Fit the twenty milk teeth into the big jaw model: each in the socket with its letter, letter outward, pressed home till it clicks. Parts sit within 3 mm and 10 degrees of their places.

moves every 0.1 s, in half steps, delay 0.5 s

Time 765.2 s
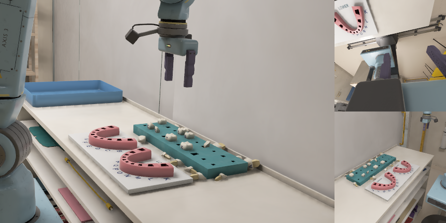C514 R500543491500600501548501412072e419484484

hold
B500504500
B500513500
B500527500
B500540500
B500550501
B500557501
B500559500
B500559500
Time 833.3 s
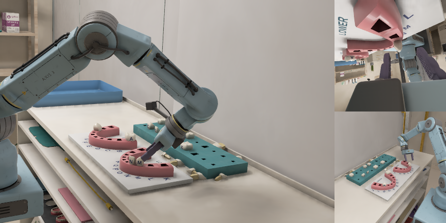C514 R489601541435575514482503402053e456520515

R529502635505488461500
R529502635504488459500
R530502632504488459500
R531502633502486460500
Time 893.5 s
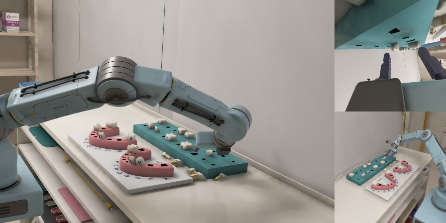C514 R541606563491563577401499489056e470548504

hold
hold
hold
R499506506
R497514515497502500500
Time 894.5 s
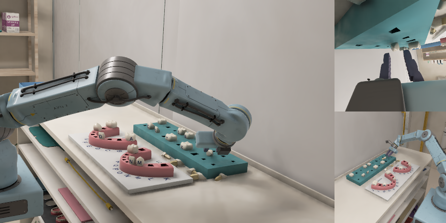C514 R540607564491563577401499489027e470548505

hold
hold
hold
hold
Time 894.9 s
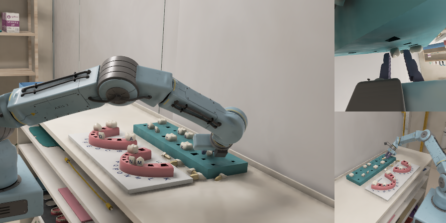C514 R540610568492564576400499491027e471548506

R500500500500500500473
hold
hold
hold
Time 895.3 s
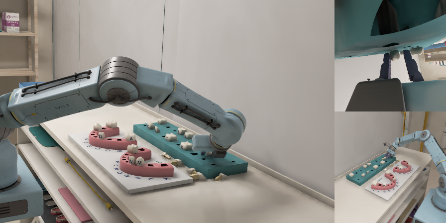C514 R539611569492564576400499491027e471548506

hold
hold
R500488500
R500464500e492484496
R492436499498494491500
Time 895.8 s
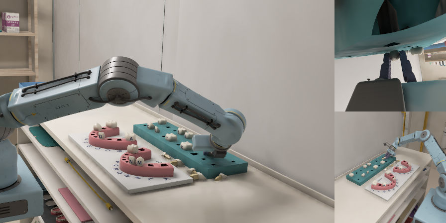C514 R539611569492564576400499491018e471548506

R478416494497484477500
R454418490494468457500
R429442484492450435500
R412468482488436423500e428430440
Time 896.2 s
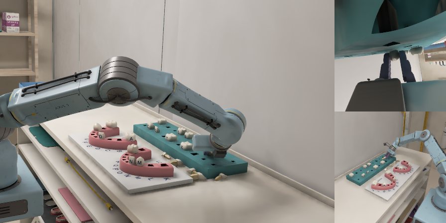C514 R539610569492564576400499491018e471547506

R407488482486432420500
R407498482485428423500
R408500483482428425500
R408502480480426426500
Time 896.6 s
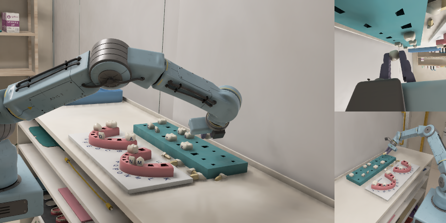C514 R534595567495567574404516479018e464535503

R410502482477424429500
R410502482477422432500e433470463
R408500483474422434500e431472467
R411504481473422437500e432472475
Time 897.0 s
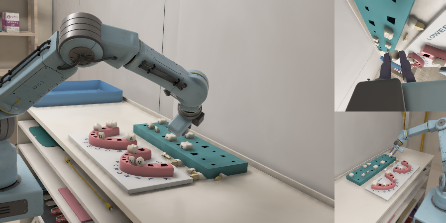C514 R515591563502575567449558436018e448522491

R414510484473424443500e436470484
R425520485475434451500
R439528487479446460500
R460534491486464475500
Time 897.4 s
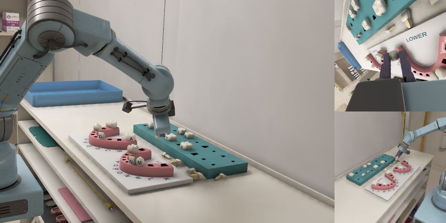C514 R492592559510582556535550421018e429513481

R479532496493480488500
R492524499
R497512500499498498500
hold
